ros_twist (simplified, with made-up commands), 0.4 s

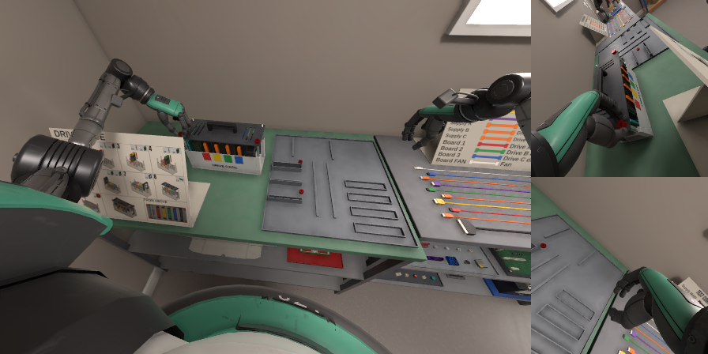R 610 -274 236, 0 -1 -100, 96 27 -1, 28, tips 15 25 124, 24 68 125, 7 68 125, -10 40 66, -21 39 60. L 514 476 182, 1 1 -100, -38 93 1, 10, tips 13 -33 124, 24 -57 125, 7 -59 126, -10 -42 56, -22 -42 51. Base. Head 17 49. Camera 86 22 572, 61 19 -77, 28 -96 -1

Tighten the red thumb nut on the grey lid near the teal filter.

right_twist: {linear: {x: 0.000, y: 0.000, z: 0.000}, angular: {x: 0.00, y: 0.00, z: 0.00}}
right_gripper: {position: 0.028}
right_thumb: {thumb_x: 0.000, thumb_y: 0.000, thumb_z: 0.000}
right_index: {index_x: 0.000, index_y: 0.000, index_z: 0.000}
right_middle: {middle_x: 0.000, middle_y: 0.000, middle_z: 0.000}
right_ring: {ring_x: 0.000, ring_y: 0.000, ring_z: 0.000}
right_little: {little_x: 0.000, little_y: 0.000, little_z: 0.000}
left_twist: {linear: {x: 0.002, y: 0.000, z: 0.001}, angular: {x: 0.00, y: 0.00, z: 0.10}}
left_gripper: {position: 0.014}
left_thumb: {thumb_x: 0.003, thumb_y: 0.026, thumb_z: 0.006}
left_index: {index_x: 0.002, index_y: -0.013, index_z: 0.003}
left_middle: {middle_x: -0.001, middle_y: -0.014, middle_z: 0.004}
left_ring: {ring_x: 0.000, ring_y: 0.000, ring_z: 0.000}
left_little: {little_x: 0.000, little_y: 0.000, little_z: 0.000}
cmd_vel: {linear: {x: 0.000, y: 0.000}, angular: {z: 0.000}}
head: {pan: 0.00, tilt: 0.00}
